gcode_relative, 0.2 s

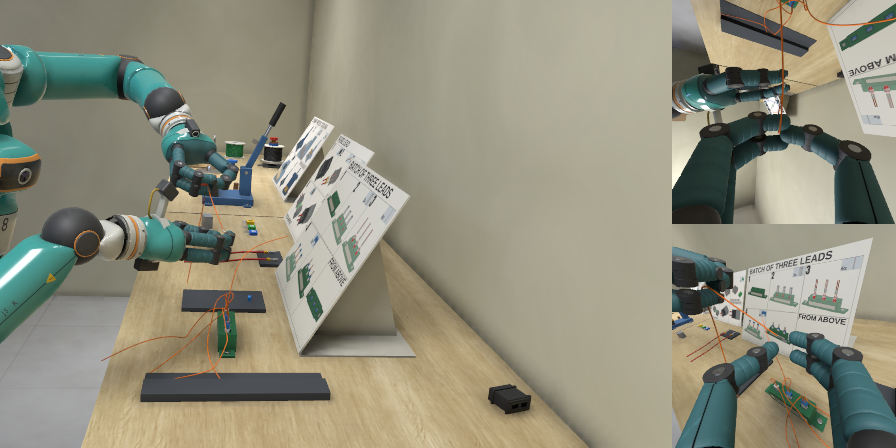R 454 -37 176, 77 62 -15, 60 -79 -13, 11, tips 0 -14 145, 12 13 147, -12 13 147. L 445 15 244, 37 -81 -45, 91 41 1, 0, tips 0 5 129, 12 -2 130, -12 -2 130. Base. Camera 421 -1020 435, 21 95 -22, 98 -19 9

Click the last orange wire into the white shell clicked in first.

T1 G91 G1 X1.8 Y0.9 Z0.0 A0.0 B0.0 C0.0 S10.6
T2 G91 G1 X0.0 Y0.0 Z0.0 A0.0 B0.0 C0.0 S0.1
